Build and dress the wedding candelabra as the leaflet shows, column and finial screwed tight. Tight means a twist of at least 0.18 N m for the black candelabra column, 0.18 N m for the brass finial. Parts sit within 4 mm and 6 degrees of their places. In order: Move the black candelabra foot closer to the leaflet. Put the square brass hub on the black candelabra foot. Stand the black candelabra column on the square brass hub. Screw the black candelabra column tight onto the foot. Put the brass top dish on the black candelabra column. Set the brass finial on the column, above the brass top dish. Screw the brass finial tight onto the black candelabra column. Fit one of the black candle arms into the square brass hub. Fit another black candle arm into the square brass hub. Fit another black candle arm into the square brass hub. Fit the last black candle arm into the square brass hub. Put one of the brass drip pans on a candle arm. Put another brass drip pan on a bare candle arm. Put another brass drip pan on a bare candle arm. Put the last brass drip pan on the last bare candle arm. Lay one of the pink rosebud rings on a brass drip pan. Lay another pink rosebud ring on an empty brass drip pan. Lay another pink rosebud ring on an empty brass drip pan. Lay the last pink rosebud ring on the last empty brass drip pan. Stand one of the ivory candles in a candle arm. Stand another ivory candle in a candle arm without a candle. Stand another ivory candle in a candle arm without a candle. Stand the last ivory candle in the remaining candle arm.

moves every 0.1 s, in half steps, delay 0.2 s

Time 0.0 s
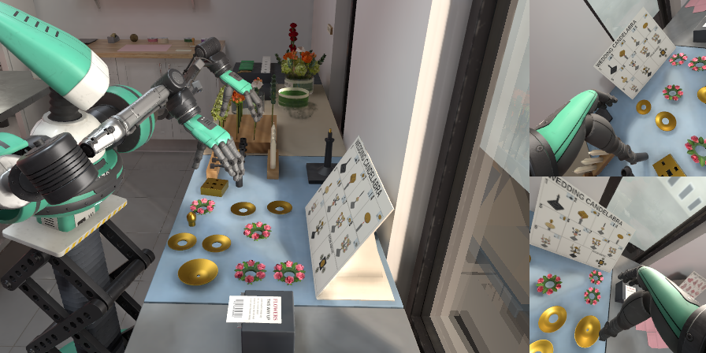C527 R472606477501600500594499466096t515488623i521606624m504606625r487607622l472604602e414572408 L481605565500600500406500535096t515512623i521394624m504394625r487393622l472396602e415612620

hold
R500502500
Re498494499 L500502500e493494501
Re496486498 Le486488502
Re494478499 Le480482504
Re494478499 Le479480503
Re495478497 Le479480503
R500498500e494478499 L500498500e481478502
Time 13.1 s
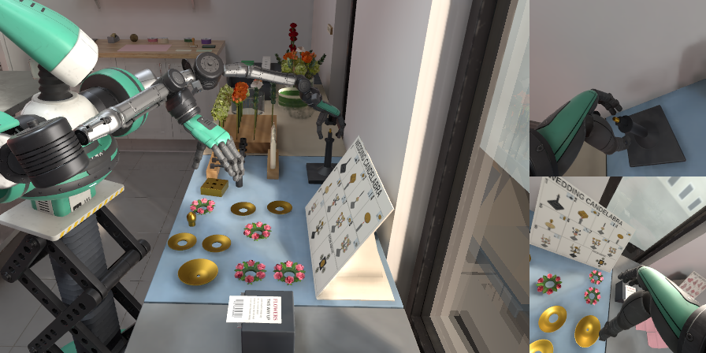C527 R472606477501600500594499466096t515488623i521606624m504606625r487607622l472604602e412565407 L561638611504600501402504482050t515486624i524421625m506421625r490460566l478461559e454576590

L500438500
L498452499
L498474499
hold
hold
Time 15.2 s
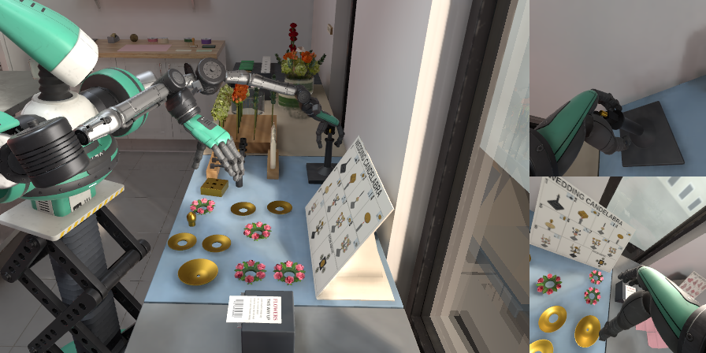C527 R472606477501600500594499466096t515488623i521606624m504606625r487607622l472604602e412565407 L561648611503600501403504478050t515486624i524421625m506421625r490460566l479461560e455580589

Lt500489500i500511500m500511500
Lt500488500i500512500m500512500
Lt500489500i500513500m500512500
Lt500490500i500512500m500512500
Lt500490500i500506500m500505500
Lt500502500i499501500m500505500
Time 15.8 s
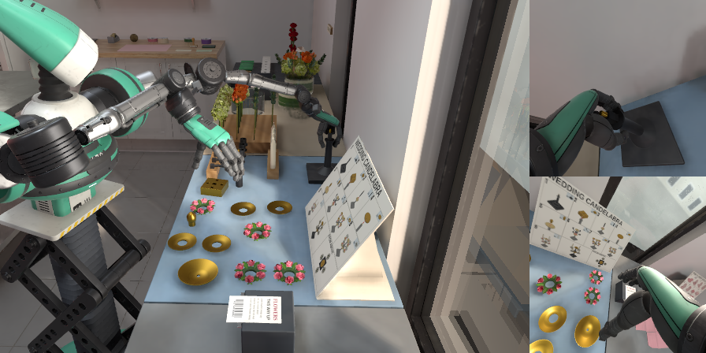C527 R472606477501600500594499466096t515488623i521606624m504606625r487607622l472604602e412565407 L561648611503600501403504478026t515474624i524433626m506433625r490460566l479461560e455580589

Lt501488496i498508497m500504498r500500499l500500499
Lt502476490i497515494m499509495r500500497l500500497
Lt504467486i497520493m499512493
Lt504471488i497518493m500509495r500500497
Lt504475491i497517495m500506498r500500497l501500498
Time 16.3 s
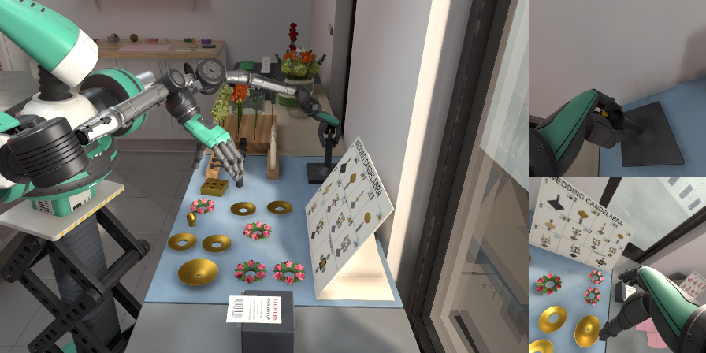C527 R472606477501600500594499466096t515488623i521606624m504606625r487607622l472604602e412565407 L561648611503600501403503478016t515471624i524437626m506442624r490460565l479460558e455580589

Lt503472489i496519493m500506498l501499498
Lt503475491i497518494m500505498r500500497l501499498
Lt503473490i497519493r500500497l500500498
L501496498t503477492i497517494m500503499l500500498
L501490498t503475490i496518493m500504498r500499497l500500498
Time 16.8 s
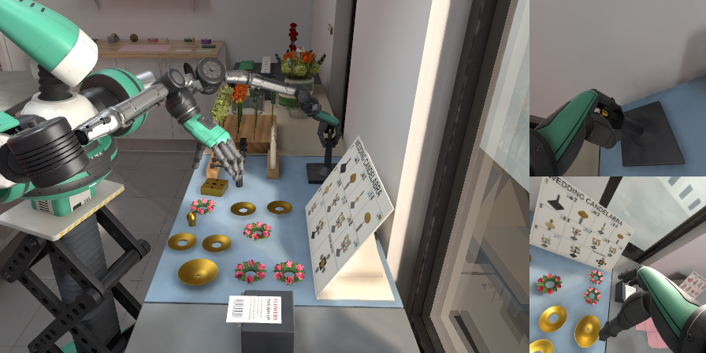C527 R472606477501600500594499466096t515488623i521606624m504606625r487607622l472604602e412565407 L561648611504600501403504478014t515469624i524437626m505444623r490460561l479460555e455580589

L501482498t503474490m500505498l500499498
L501476498t503475490
L501472498t504475491m500504498r499499499l500499499e499484497
Re498498499 L500470496e500484496
L501470494t507479492m500499500r499499499l500499499
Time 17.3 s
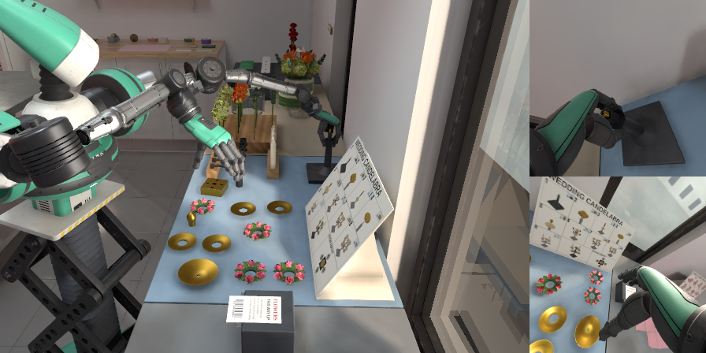C527 R472606477501600500594499466096t515488623i521606624m504606625r487607622l472604602e412565407 L561646612503600501403503478011t513468623i524437626m506446623r491459557l479459552e455578590

L501470494t508482493m500498501r500498499
L501466494t508483494
L502462492t505482494i498515495m500502499
L502458492
L502456492
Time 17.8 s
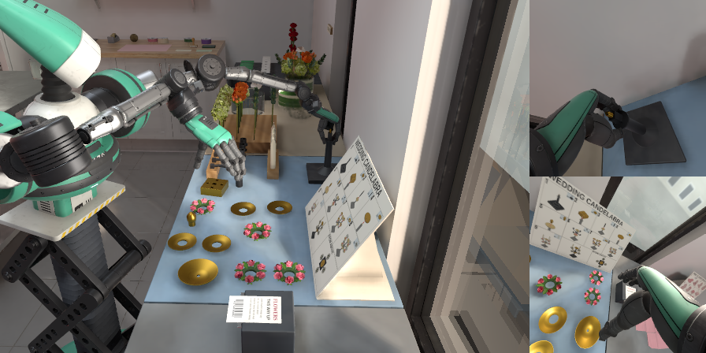C527 R473606477501600500594499466096t515488623i521606624m504606625r487607622l472604602e412565407 L561645612502600501403503478010t512467623i524437626m506446623r490457556l478458551e454577590

L503448490
hold
Lt506484495i497515495m500499500
Lt507489497m500502500
L498490490t506493498i498509498m500503500
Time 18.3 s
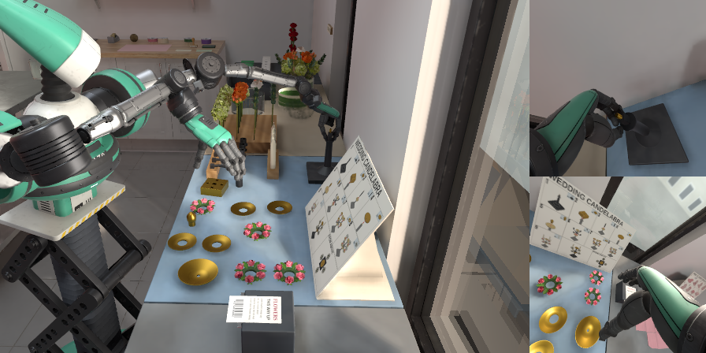C527 R473606477501600499594499466096t515488623i521606624m504606625r487607622l472604602e412565407 L561639613503600501403503477002t509461622i524439626m506448621r490457556l478458551e454575590

hold
Lt506495499i499509498
Lt506497500i499508498m500502500
Lt506500501i500506498m500500501
L498506490t506502501i499504498m500498501r500500501l500500501
Lt506511502i500493500m500488502r500502503l501502502
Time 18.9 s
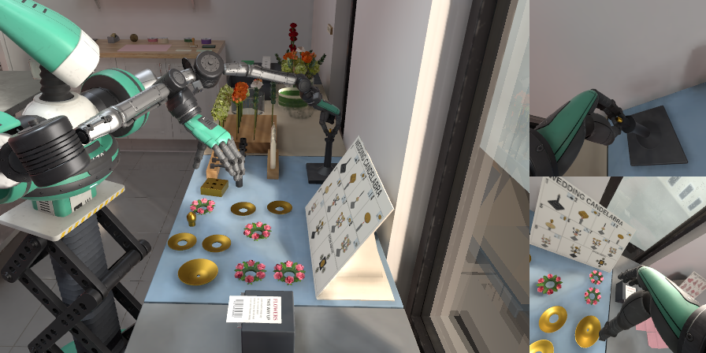C527 R472606477501600500594499466096t515488623i521606624m504606625r487607622l472604602e412565407 L561638612504600501403504477000t510459622i524443626m506447623r490457556l478458551e454575590

Lt505522502i500484500m500480501r500501505l501501505
Lt505525502i501483500m500481501r500502505l501502504
Lt503519500i500483499m500484500r500501504l500501503
Lt501509500r500500502
Li499495500r500500502l500500502
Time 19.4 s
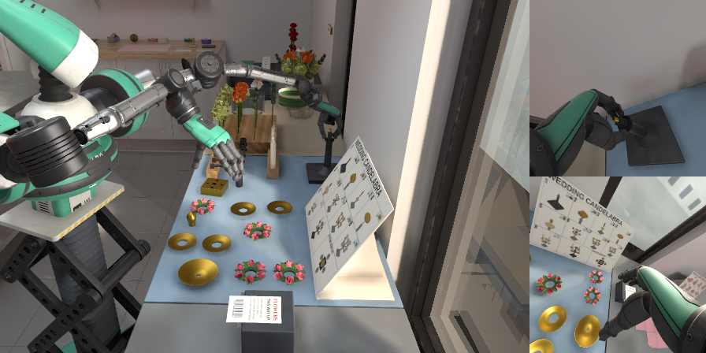C527 R472606477501600500594499466096t515488623i521606624m504606625r487607622l472604602e412565407 L561639611504600501403504478032t514477624i524431626m506429625r490459560l479459555e454575589

Lr500500502l500500502
hold
Lr500500502l500500502
L501500498
L499500497r500500502
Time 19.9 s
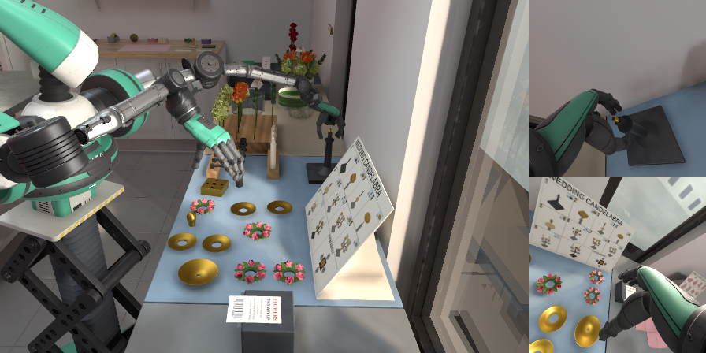C527 R472606477501600500594499466096t515488623i521606624m504606625r487607622l472604602e412565407 L561639611503600501403504478050t515486624i523421626m506421625r490459564l478460558e454575590

L499500497l501501501
L499500497
L500500496
L500500496
L502500496
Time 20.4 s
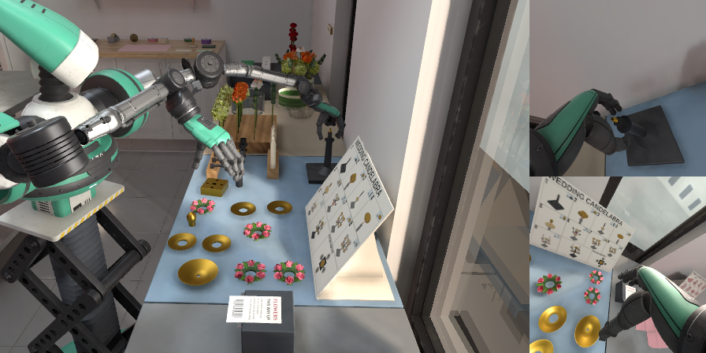C527 R472606477501600500594499466096t515488623i521606624m504606625r487607622l472604602e412565407 L561639611503600501403504478050t515486624i523421626m506421625r490459566l479461560e454575589

L501500498
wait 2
L498502499
L498506499
L500512500
L499522502
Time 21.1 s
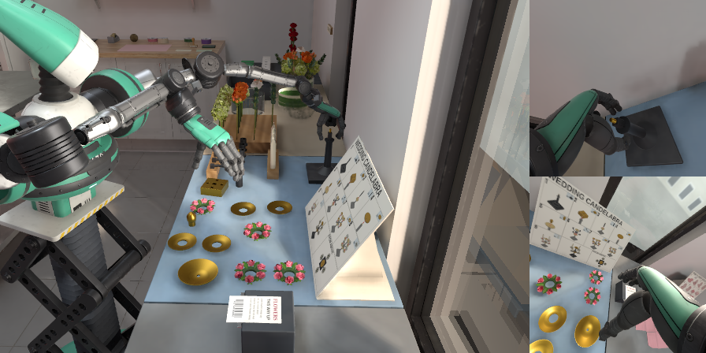C527 R472606477501600500594499466096t515488623i521606624m504606625r487607622l472604602e412565407 L561639610503600501403504478050t515486624i523421626m506421625r490459566l479461560e454575589

L500526500
L500526500
L500520500
L500516500
L500512500
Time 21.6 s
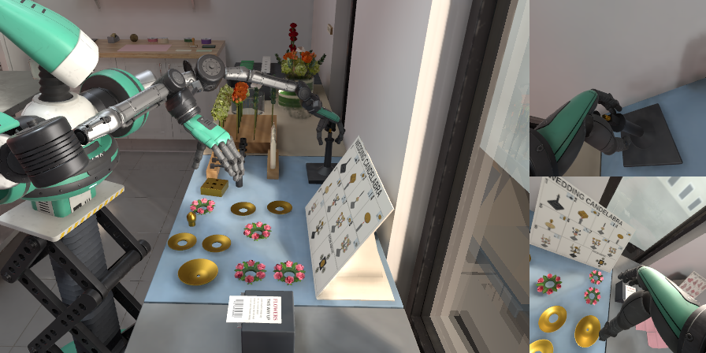C527 R472606477501600500594499466096t515488623i521606624m504606625r487607622l472604602e412565407 L561645610503600501403503478050t515486624i523421626m506421625r490459566l479461560e455578589

L500508500
hold
hold
L498500499
hold
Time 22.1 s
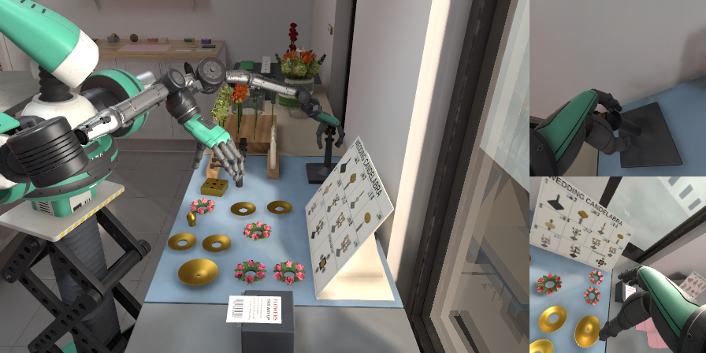C527 R472606477501600500594499466096t515488623i521606624m504606625r487607622l472604602e412565407 L561648610503600501403503478050t515486624i523421626m506421625r490459566l479461560e456579589

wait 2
Lt500494500i500506500m500505500
Lt500489500i500511500m500511500
Lt500488500i500512500m500512500
Lt500489500i500513500m500512500
Lt500490500i500511500m500512500
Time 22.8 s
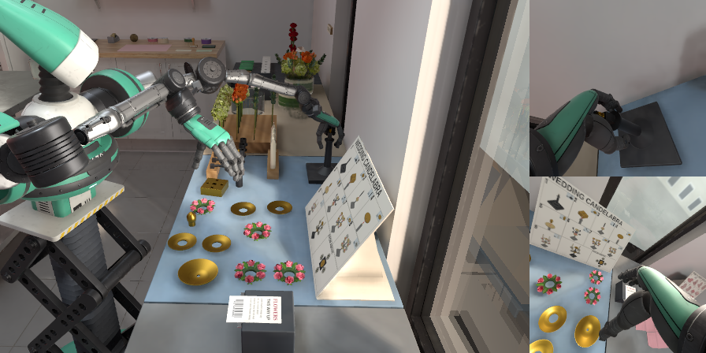C527 R472606477501600500594499466096t515488623i521606624m504606625r487607622l472604602e412565407 L561648610503600501403504478036t515479624i523428626m506428625r490459566l479461560e455579589

Lt500491500i500506500m500505500
Lt500501500m500501500
Lt501489496i499507497m500505497r500500499l500500499
Lt502476491i498514495m499512494r500500497l500500497
Lt504467486i497518493m499516492l501500497
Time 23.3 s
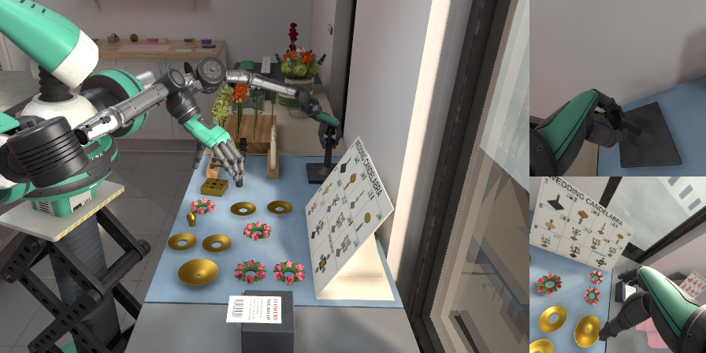C527 R472606477501600500594499466096t515488623i521606624m504606625r487607622l472604602e412565407 L561648610504600501403504478020t515472625i524438626m506437626r490459566l479461560e455579589

Lr500500497
Lt503470488m500515494r500500497l501499497
Lt502477492i498513496m500511496
Lr500500497
Lm499512495r500500497l500500498
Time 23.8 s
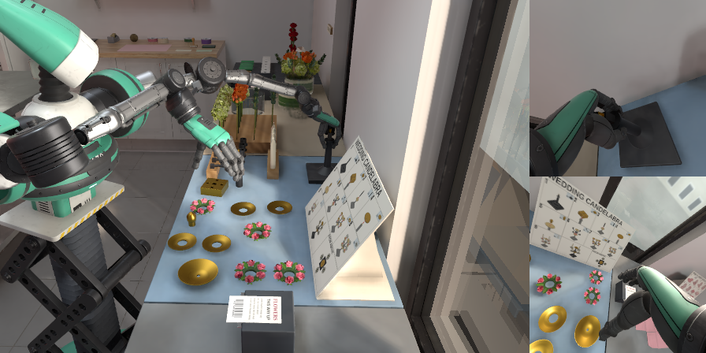C527 R472606477501600500594499466096t515488623i521606624m504606625r487607622l472604602e412565407 L561648610503600501403504478016t515470624i524440625m506438625r490459562l480461556e455579589

L499498502m499511495l500500498
L500498504t502478492i497512495r499499497l500500498
L499494506
L498488504t502475491i497513495m500512495l500499499
L498482504t503471488i497515494m500513494r500499499l500499499
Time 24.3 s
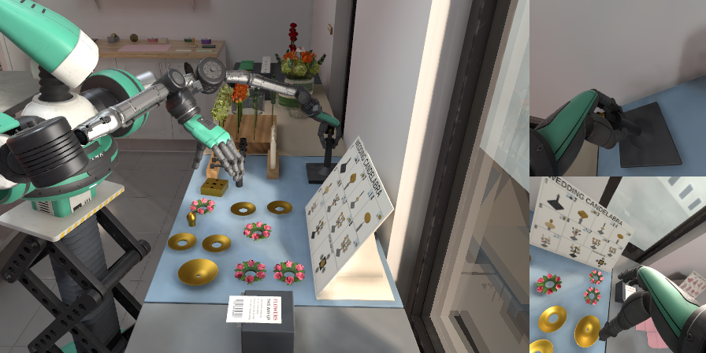C527 R472606476501600500594499466096t515488623i521606624m504606625r487607622l472604602e412565407 L561648610503600501403503478016t516470624i524440626m506439625r490459558l479460552e456580589

L498476504t503467486i497518493m500516493r500499499
L498472504r500499499l500499499
L498466504r500499499
L499462502t502469487i496516493m498515492
L499460502t502472489i496514494m498513493
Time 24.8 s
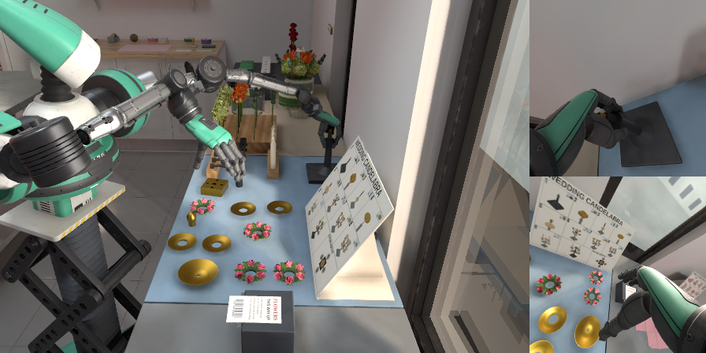C527 R473606477501600500594499466096t515488623i521606624m504606625r487607622l472604602e412565407 L561647610502600501402502478015t516470624i526440626m507439626r490458556l478459551e455578589

L499452502t503475491i496514495m499511494
L499454502t503476491i496513495
L500454500t502477491
L499454497t502477492
L498454495t503478492i496514495m500509495
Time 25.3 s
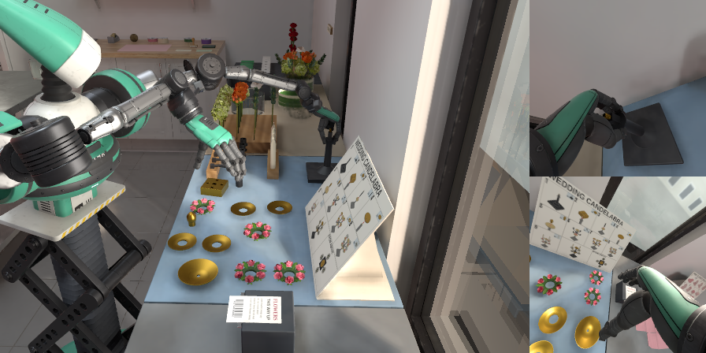C527 R473606477501600500594499466096t515488623i521606624m504606625r487607622l472604602e412565407 L561644611502600501403502478015t515470624i526439626m505440625r490457556l478458551e454576590

hold
hold
L493464492
Lt503476491i496515494m500511494
hold
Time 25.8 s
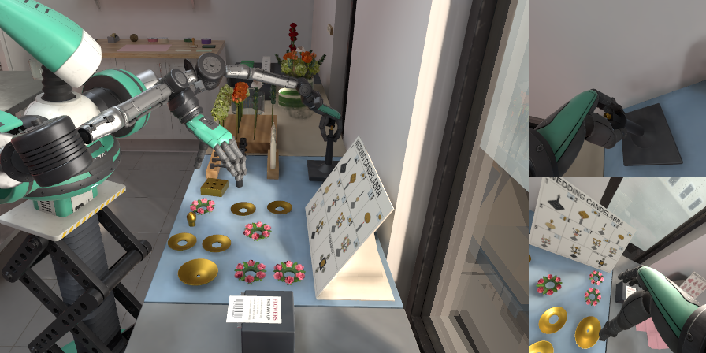C527 R473606477500600500594499466096t515488623i521606624m504606625r487607622l472604602e412565407 L562642611503600501403503478016t515470624i526438626m505440625r490457556l478458551e454576590

L493462496
Lt503475490i496516494
hold
L492468489t503474490i496517494m500512494
L490466480501498498500
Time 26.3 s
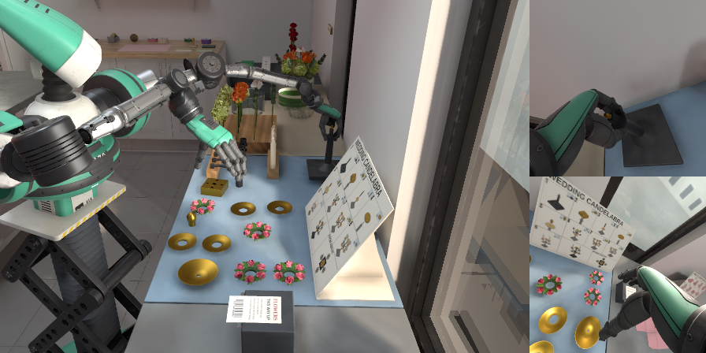C527 R473606477500600499594499466096t515488623i521606624m504606625r487607622l472604602e412565407 L562641611503600501403503478016t515469624i525437626m505440625r490457556l478458551e454575590

L488464470501496498500
L485462462499494497500e493456492
L484462456498494499500
L483460454498494499500
L482460451501494498500
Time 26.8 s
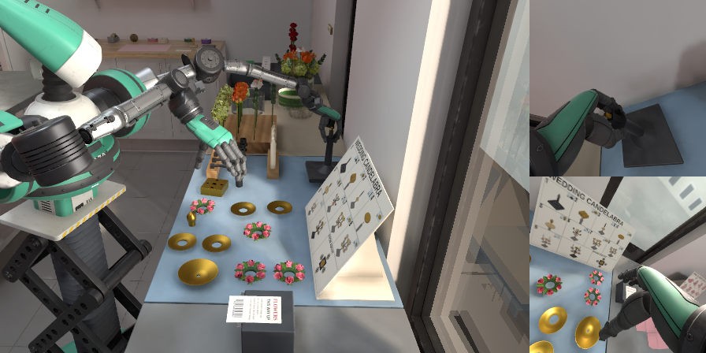C527 R473606477500600499594499466096t515488623i521606624m504606625r487607622l472604602e412565407 L560640606503600501403503475016t515469624i525437626m505440625r490457556l478458551e453570589

L478462449501492498500
L475462446501490498500
L471462441501490498500e486452484
L467460439499490497500e481458493
L462462441498490499500e478460496
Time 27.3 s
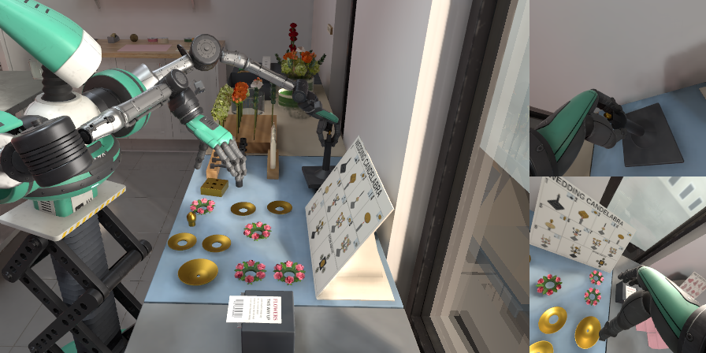C527 R473606477500600499594499466096t515488623i521606624m504606625r487607622l472604602e412565407 L556639594503600501405503468016t516469624i525437626m505440625r490457556l478458551e452560584

L458464448498490499500e486466493
L455468456501490498500e484466497
L451472467501490498500e482472505
L451474483498492499500t502475490m500511494e479478516
L453476497498492499500e478488527
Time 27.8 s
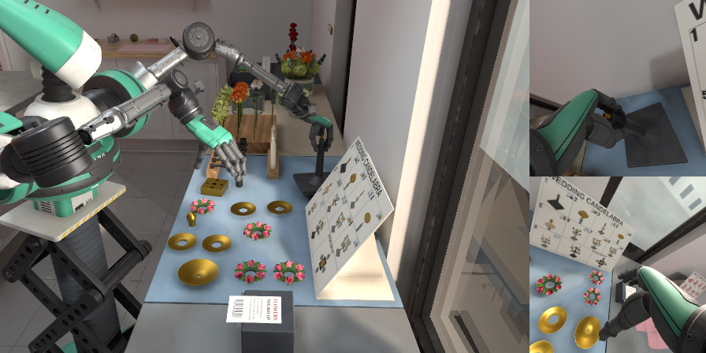C527 R473606477500600500594499466096t515488623i521606624m504606625r487607622l472604602e412565407 L548639581503600502408503460016t516469624i525437626m505440625r490457556l478458551e448551581

L457478506499494497500e479496534
L462478508499494497500e481500533
L471478510e483502530
L479474506501496498500e489504522
L485472499e494502513
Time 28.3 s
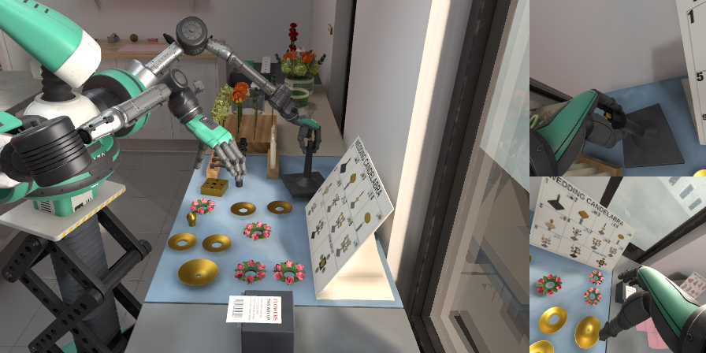C527 R473606477501600500594499466096t515488623i521606624m504606625r487607622l472604602e412565407 L538641583503600501411503454016t516469624i525437626m505440625r490457556l478458551e442548588

L491470496e497500505
Le497496501
hold
hold
hold
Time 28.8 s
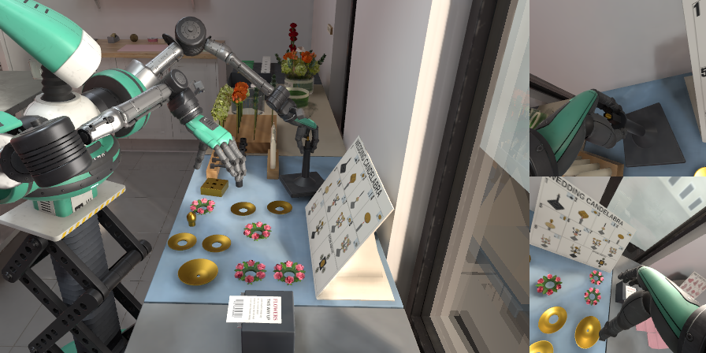C527 R473606477500600500594499466096t515488623i521606624m504606625r487607622l472604602e412565407 L537641583503600502412503453016t516469624i525437626m505440625r490457556l478458551e442549589

hold
L491468496
L487466494
L487466494
hold
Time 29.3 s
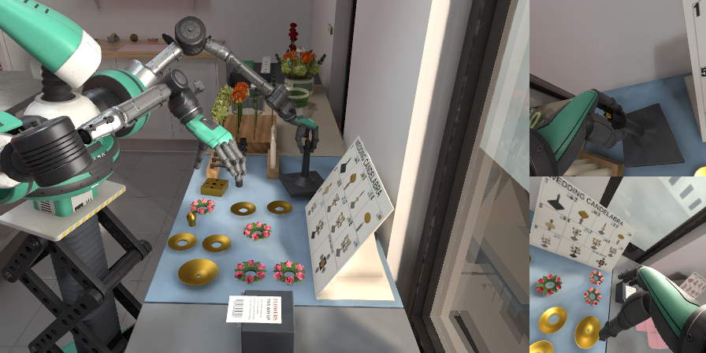C527 R473606477500600500594499466096t515488623i521606624m504606625r487607622l472604602e412565407 L536640583503600502412503453016t516469624i525437626m505440625r490457556l478458551e441548589

hold
hold
hold
L495480496
L494488495e506514510
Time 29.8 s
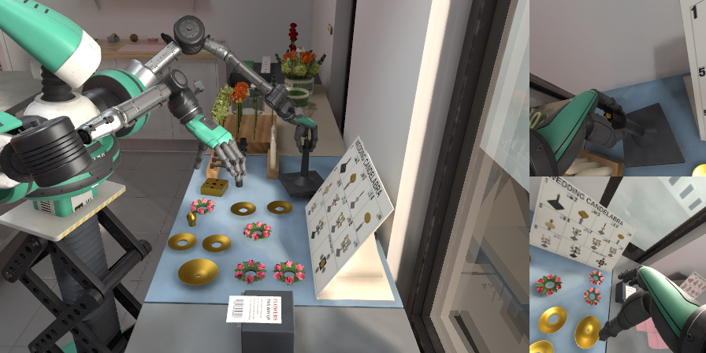C527 R473606477501600500594499466096t515488623i521606624m504606625r487607622l472604602e412565407 L536640583503600502412503453016t516469624i525437626m505440625r490457556l478458551e441548589

L493494496e503518517
L493494496e505518513
L493492496e503510508
L492490498e505508503
L494486499e504504500
